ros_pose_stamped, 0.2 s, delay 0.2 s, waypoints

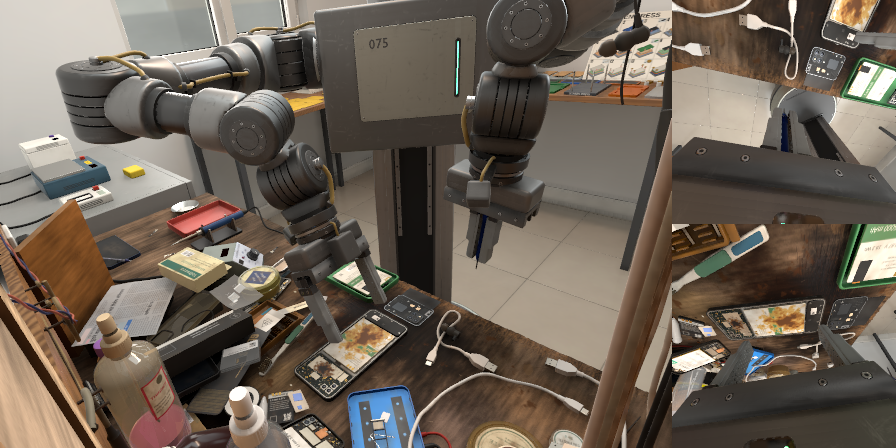R 506 -102 51, 29 36 -89, -84 55 -5, 92. L 430 73 100, -8 -9 -99, -61 -78 12, 8. Base. Camera 936 -35 425, -87 -16 -47, -12 99 -11
right_pose: {position: {x: 0.5059, y: -0.1023, z: 0.0514}, orientation: {x: -0.468, y: 0.851, z: 0.090, w: 0.221}}
right_gripper: {position: 0.0916}
left_pose: {position: {x: 0.4296, y: 0.0730, z: 0.1004}, orientation: {x: 0.944, y: -0.324, z: -0.021, w: 0.055}}
left_gripper: {position: 0.0083}
base: {forward: 0.0000, left: 0.0000, turn_left: 0.000}

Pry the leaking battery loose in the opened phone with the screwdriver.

right_pose: {position: {x: 0.5126, y: -0.1075, z: 0.0534}, orientation: {x: -0.419, y: 0.870, z: 0.111, w: 0.236}}
left_pose: {position: {x: 0.4532, y: 0.0457, z: 0.0954}, orientation: {x: 0.997, y: -0.023, z: -0.047, w: 0.064}}
left_gripper: {position: 0.0002}
base: {forward: 0.0000, left: 0.0000, turn_left: 0.001}
